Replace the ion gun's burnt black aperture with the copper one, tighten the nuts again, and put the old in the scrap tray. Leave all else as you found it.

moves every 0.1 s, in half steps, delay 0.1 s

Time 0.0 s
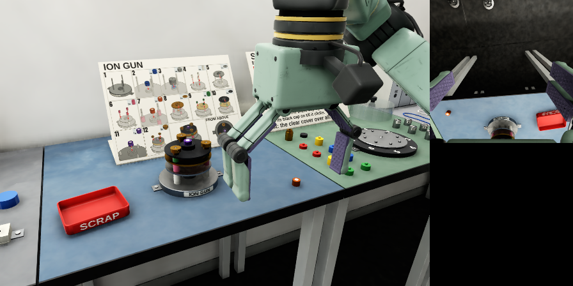C524 R522550329500600500406500467120e572515399

hold
B501502500
B504507500
B509515500
B514523500
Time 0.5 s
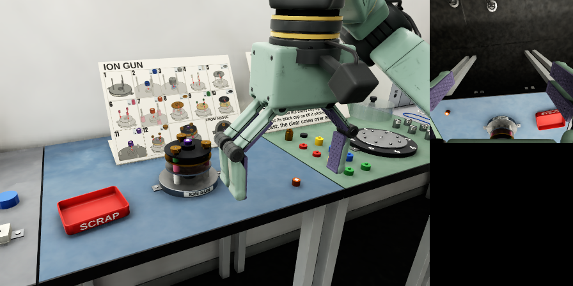C524 R519550329500600500406500467120e569515400

B517529500
B520533500
B522537500
B524540500
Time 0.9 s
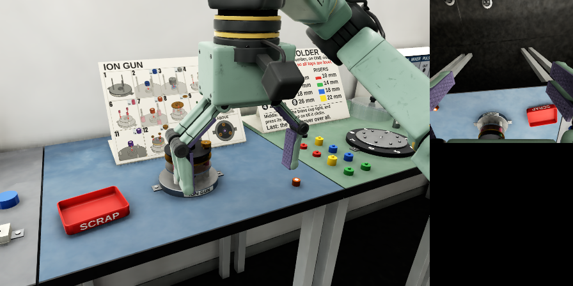C524 R504550333500600500406500467120e553515403

B524540500
B523539500
B522538500
B520534500
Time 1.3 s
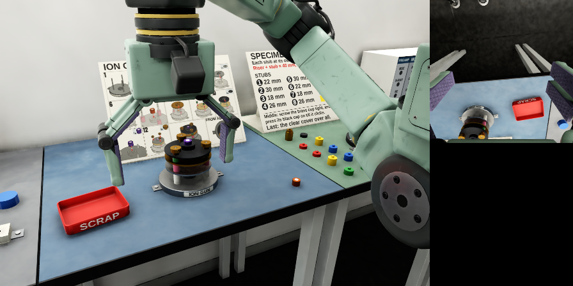C524 R484550337500600500406500467120e534515407

B517529500
B514523499
B510516500
B505508500
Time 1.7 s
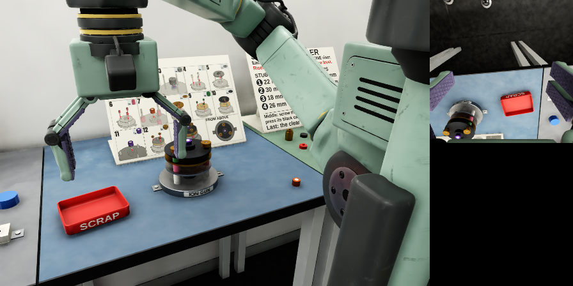C524 R473550339500600500406500467120e524515409

hold
hold
hold
hold
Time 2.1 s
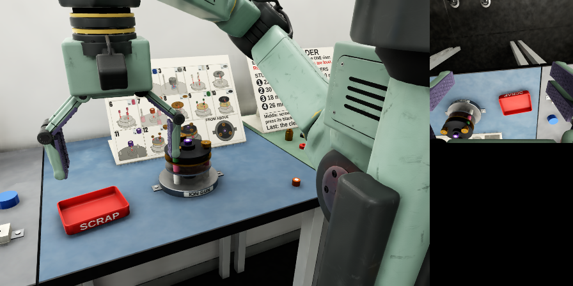C524 R472550339500600500406500467120e522515410

hold
hold
R502502516500508500460
R502504536500516500460
R506508568500530500460
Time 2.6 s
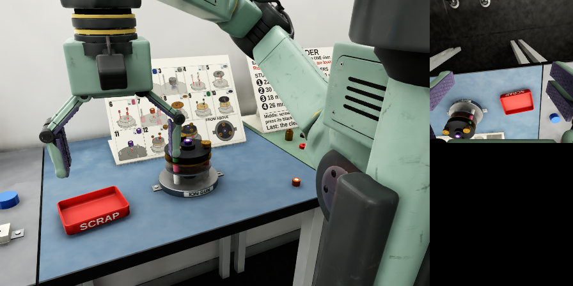C524 R472550342500600500404500472117e525516411

R508512595500542500460
R510516611500550500460
R510516619500554500460
R510516619500554500460
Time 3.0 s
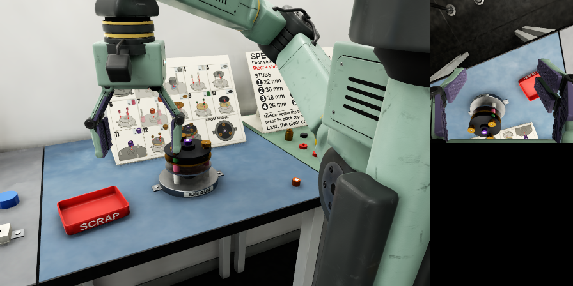C524 R474554365500600499400500507085e542521417

R510516619502554501460
R511516622503556499460
R511516622503556499467
R509516621502554501500
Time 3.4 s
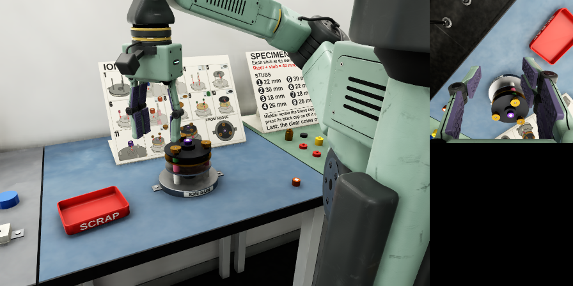C524 R476557390500600499411500546048e557525419

R508518619502554501500
R510528615503558499500e536502496
R509542602503560499500
R504552567502550501500
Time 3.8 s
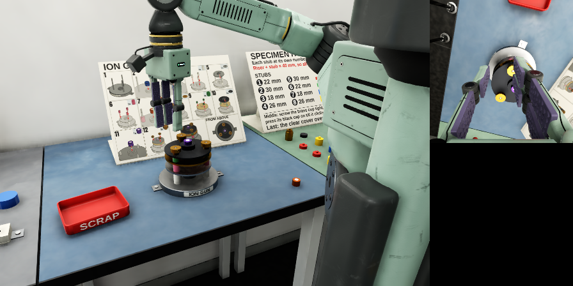C524 R479563414500600499437501578033e565527418

R500554530502536501500
R500544511502520501500
R499528502
R498516499
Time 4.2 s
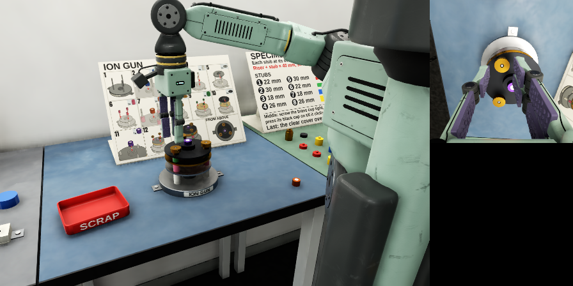C524 R479572419500600500452500588033e567530419

R499510497
hold
hold
hold
R499510502
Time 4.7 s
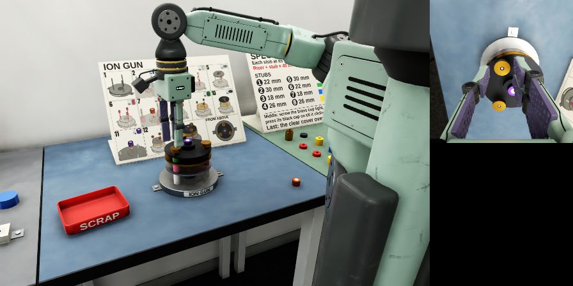C524 R479574418500600500452500588033e567531419

R499520502
R500522500
R500514500
hold
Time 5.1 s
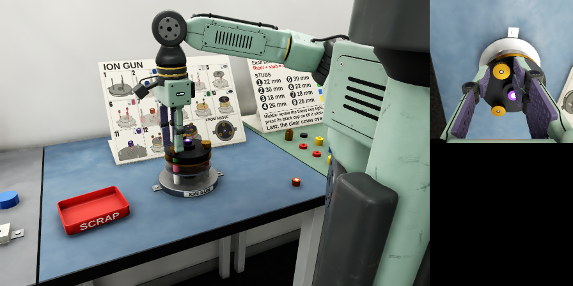C524 R479577418500600500452500588033e568533420

hold
R500500500500500500479
hold
hold
hold
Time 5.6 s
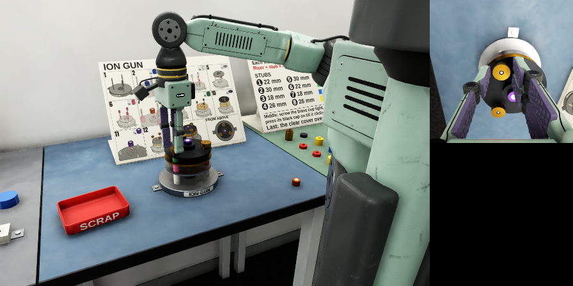C524 R479578418500600500452500588025e568533420

hold
hold
hold
hold
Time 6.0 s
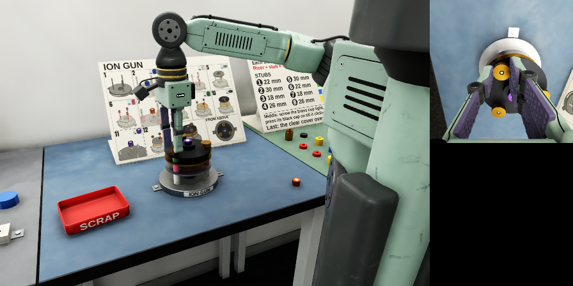C524 R479578418500600500452500588023e568533420

hold
hold
R500500500500454500500e502488496
R500500500500408500500e502488496
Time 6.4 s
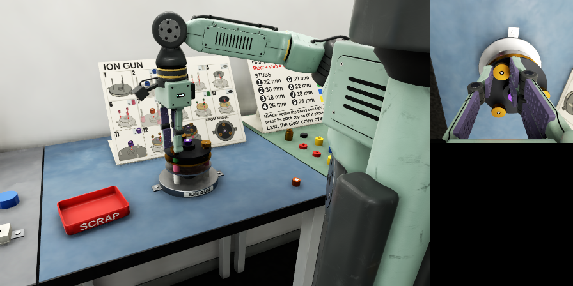C524 R479578418500600500449500586022e568532420

R500500500500388500500
R499500502500388500500e496516505
R499500502500386500500e500498500
R499500502500386500500e502502501
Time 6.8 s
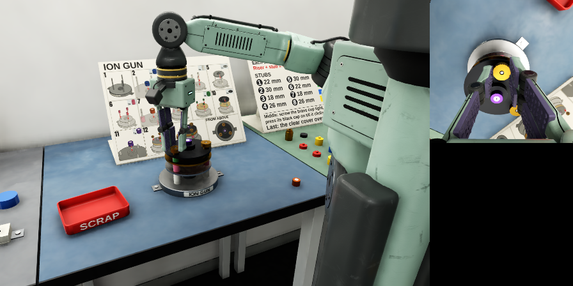C524 R479578418500600500403500522022e568533420

R499500502500386500500e500500500
R497500501500384500505e498496499
R497500501500388500500
R497498501500388500500e498496499
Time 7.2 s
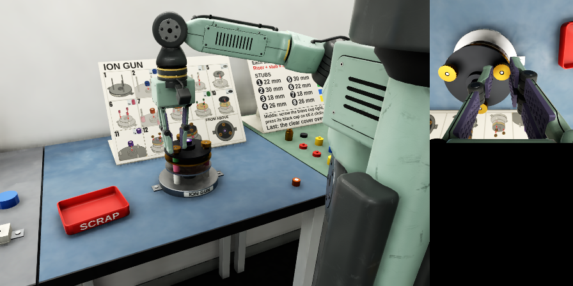C524 R479578419500600500418500443023e567534420

R497498501499384502500e501494498
R497498501499384502500e500502500
R496498500499386502500e501494498
R496498500500388500500
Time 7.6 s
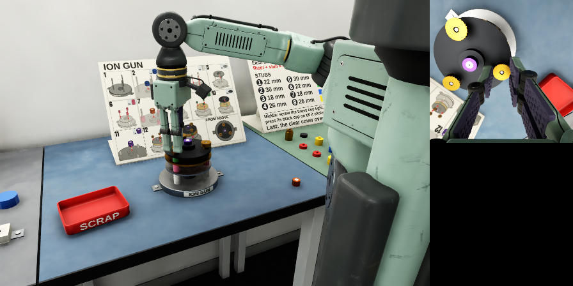C524 R479577419500600500488500401023e567533420

R496498498500388500500e500498500
R496498498499386502500e501494498
R498498499499388502500e501510503
R498498499499386502500e500500500
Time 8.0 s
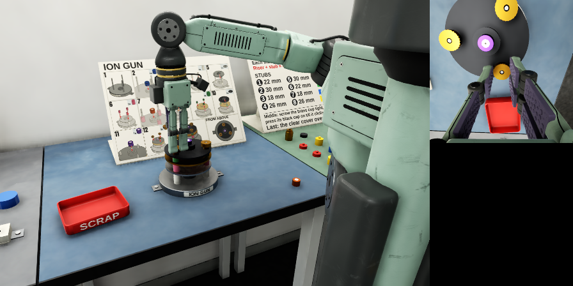C524 R479577419501600500565500424023e567534420

R498498499499386502500e501496498
R498498499500384500500e497502501
R498498499500386500500e500498500
R498498499499386502500e500500500
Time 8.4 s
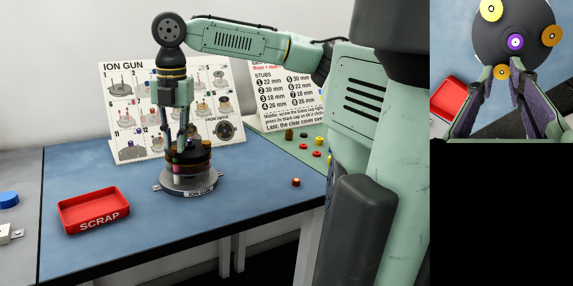C524 R479577419501600500600499497023e567534420

R498498499499386502500e503498499
R498498499500388500500e503496499
R498498499500386500500e498512504
R498498499499394502510e495524507
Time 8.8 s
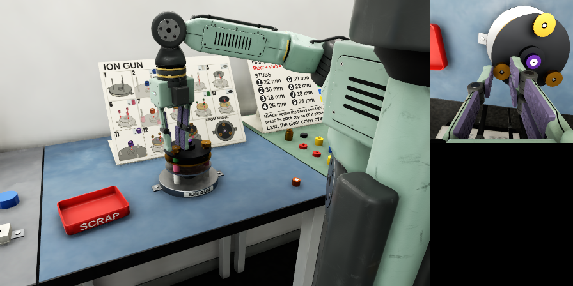C524 R479577419501600500570500572022e567534420

R498498499499432502507
R498500499500474500500
hold
R502500501500500500500
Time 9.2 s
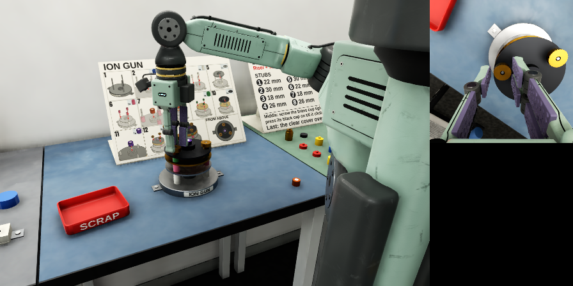C524 R478577418500600500534500594030e566537421

hold
hold
hold
hold
R500494500500546500500e504482495
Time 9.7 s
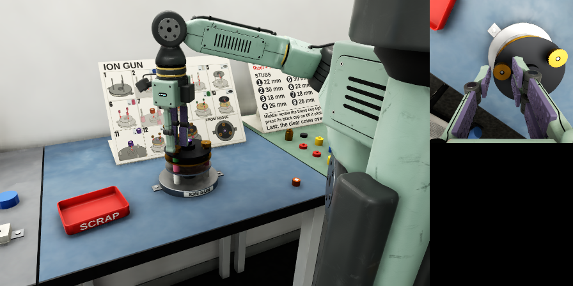C524 R479577418500600500535500594030e567537421

R501486498500592500500
R500486500500614500500e505458487
R500492500500614500500e508458486
R499496502500614500500e506458485
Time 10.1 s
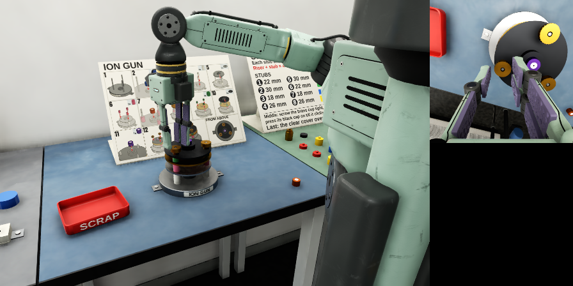C524 R479575418500600500584500554030e568529419

R500498500500612500500
R499500502500614500500
R500500500500614500500e500488496
R502500501500616500500
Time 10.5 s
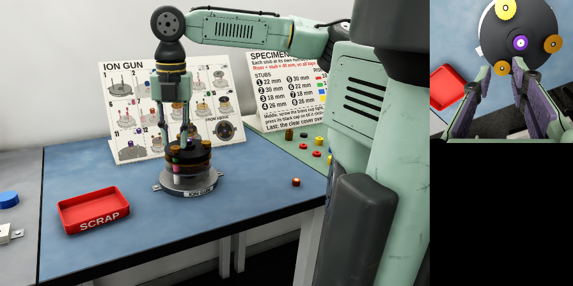C524 R479575418500600500599500485030e568524417

R500500500500614500500e500500500
R500500500500612500500
R500500500500614500500e501508503
R502500501500614500500
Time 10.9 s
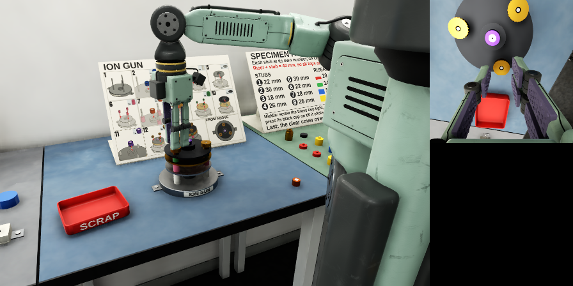C524 R479575419500600500547500412030e569523416

R500500500500616500500e500500500
R500500500500614500500e498496499
R500500500500612500500e499504502
R502500501500612500500e500502500
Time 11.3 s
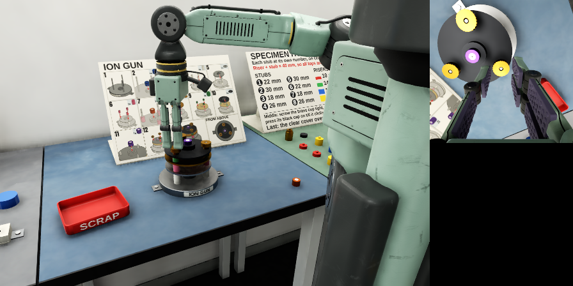C524 R479575419500600500466500406030e569523416

R500500500500616500500e499506502
R500500500500614500500e500500500
R501500498500614500500
R501500498500614500500e500498500
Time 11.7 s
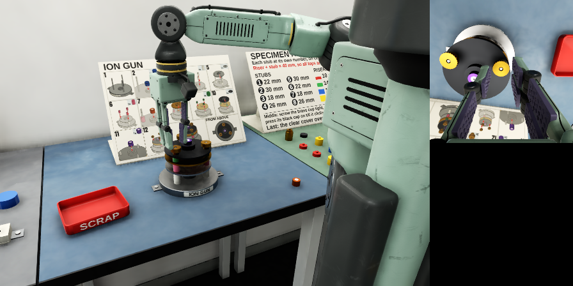C524 R479575419500600500407500463030e569522416

R501500498500614500500e499504502
R500502500500612500500e498510504
R500504500500614500500
R498510499500614500500e500508504
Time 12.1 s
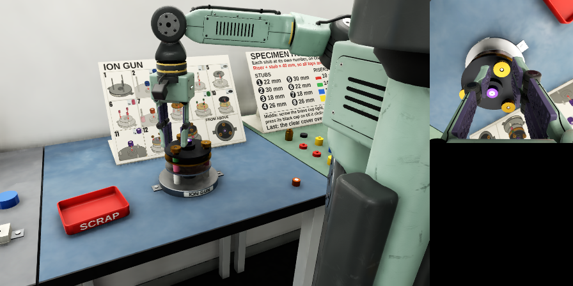C524 R479575418500600500410500543030e569523416

R500514500500608500488
R498512499500570500500
R500504500500526500500
hold
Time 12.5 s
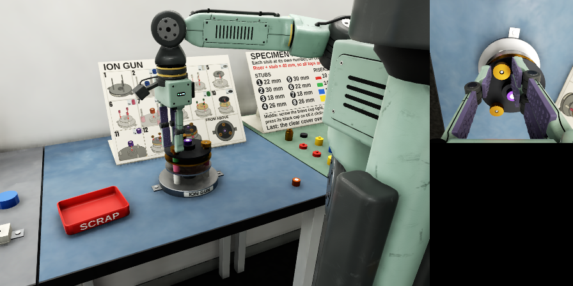C524 R479577418500600500452500588024e569523416

hold
hold
hold
hold
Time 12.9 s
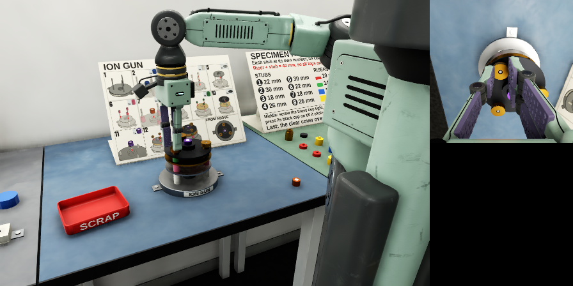C524 R479577419500600500453500588018e569522416

R502504496500452500500
R502504496500406500500
R502504501498386499500e496540514
R502504501498382499500
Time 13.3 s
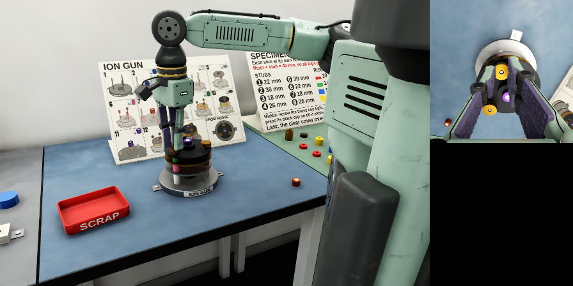C524 R479577418500600500421499561018e568528418

R501504503500386500500
R499504502500404500500e492528509
R499504502500450500500
R499504502500486500500
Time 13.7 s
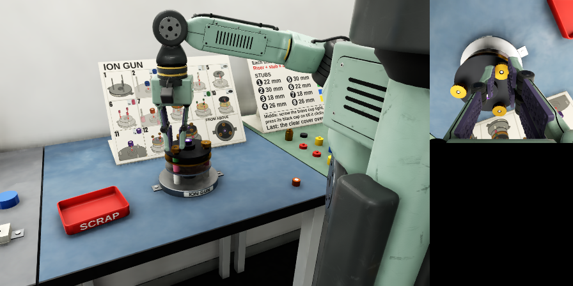C524 R479577418500600500400500493018e568534420

hold
hold
R500500500
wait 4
R500500500500500500515
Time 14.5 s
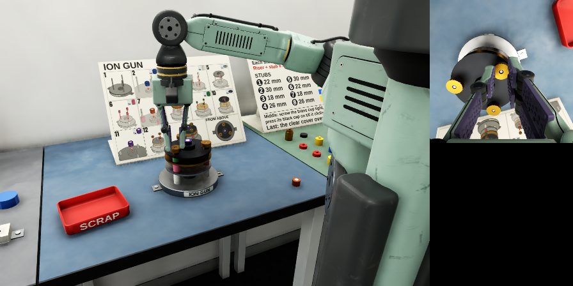C524 R479577418500600500400500491018e568534420

hold
hold
hold
hold
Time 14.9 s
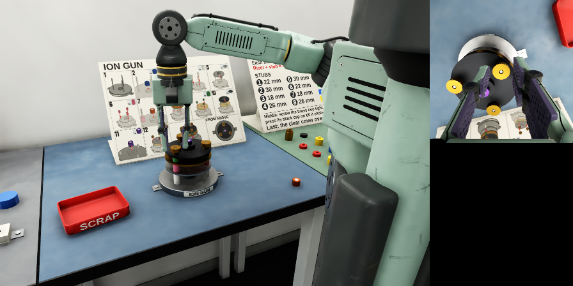C524 R479577418500600500400500491033e568534420

hold
R500502500
R500504500
R499504502
R501504503
R502506501
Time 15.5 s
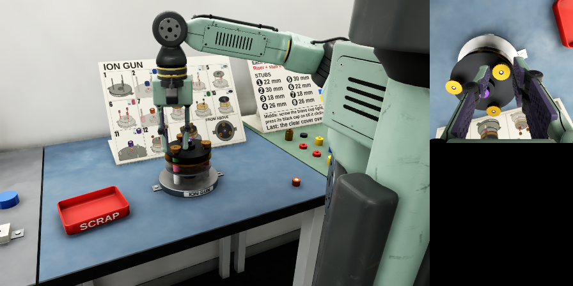C524 R479577419500600500400500491033e568534420

hold
hold
R500498500500500500485
hold
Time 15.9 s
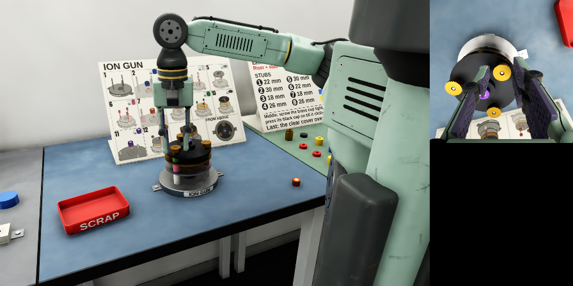C524 R479578419500600500400500491033e568534420

hold
hold
hold
hold
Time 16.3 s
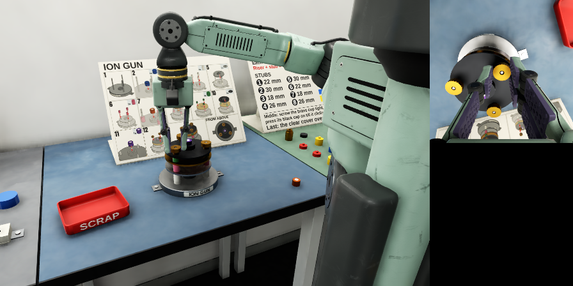C524 R479578419500600500400500491023e568534420

hold
hold
R500500500500456500500e499490497
R499500502500414500500e499490497
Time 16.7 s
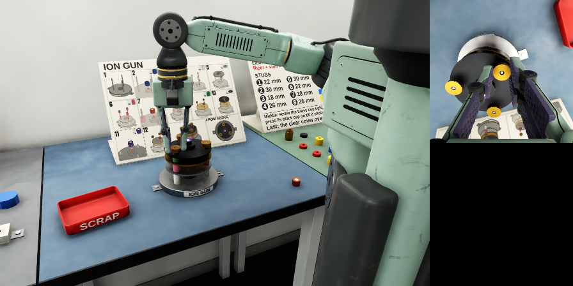C524 R479578419500600500402500481022e568534420

R499500502500394500500
R499500502500396500500e497502501
R497500501500392500500e501492498
R497500501500392500500e502502501
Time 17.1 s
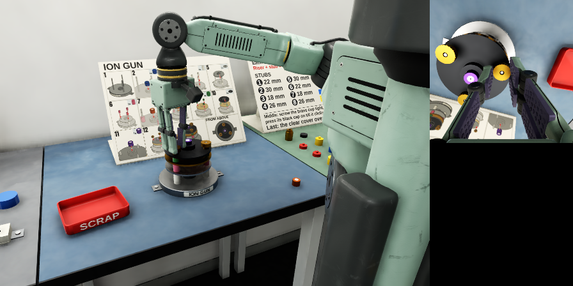C524 R479578419500600500444500417022e568533420

R498500499500396500500e501494498
R498500499499394502500e501494498
R498500499499394502500
R498500499500394500500e500500500
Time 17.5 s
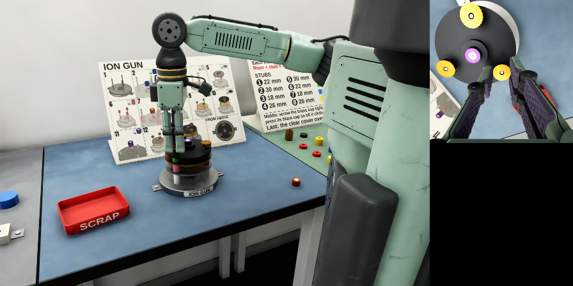C524 R479578419500600500517500402022e567534420

R498500499500394500500e501492498
R498500499500392500500
R498500499500392500500e500498500
R498500499499396502500e503492497
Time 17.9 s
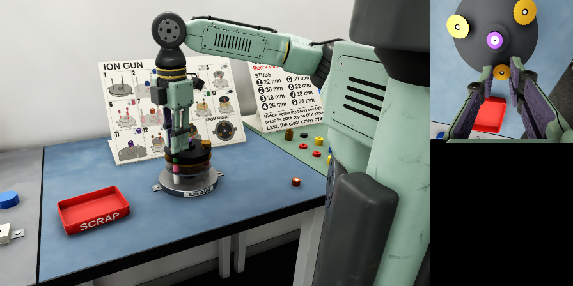C524 R479578419500600500575500434022e567535420

R498500499499394502500e503500499
R498500499500394500500e501494498
R498500499500394500500e500500500
R501500498500394500500e499506502
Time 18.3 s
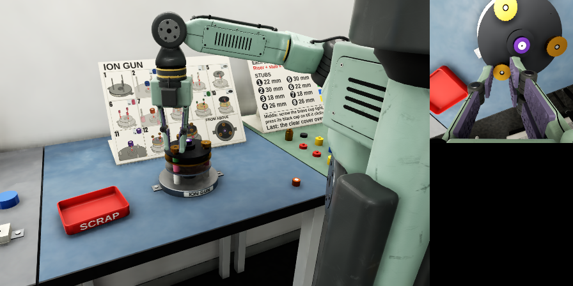C524 R479578419500600500599500516022e567533420

R500500500500394500500e503498499
R501500498500394500500e500500500
R500500500500394500500
R500500500500402500510e497526507
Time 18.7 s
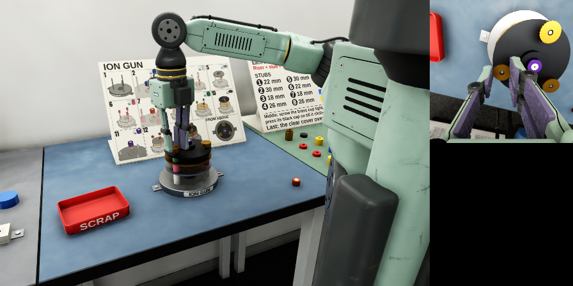C524 R479578418500600500560500580022e567535421

R500500500500436500507
hold
R500500500500496500500
hold
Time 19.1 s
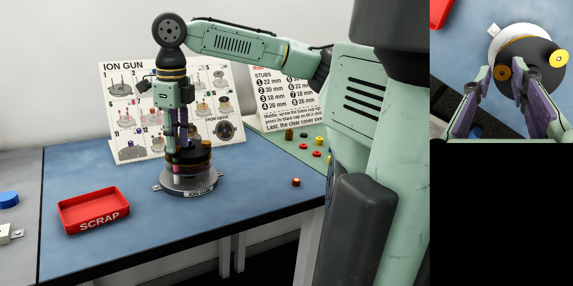C524 R479578418500600500535500594030e566537421

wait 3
R500492500500546500500e504482495
R500486500500592500500e506468492
R500486500500614500500e507458488
R499492502500616500500e507462488
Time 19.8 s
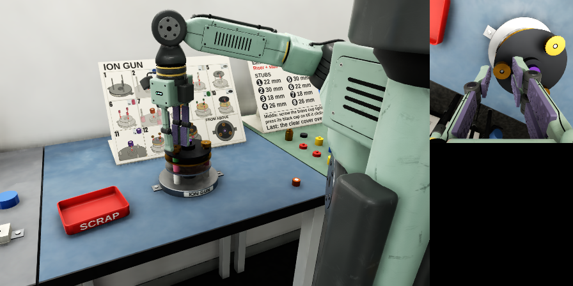C524 R479576418500600500562500578030e567534420

R499496502500614500500e507464488
R500498500500614500500e508462486
R500500500500614500500
R502500501500614500500
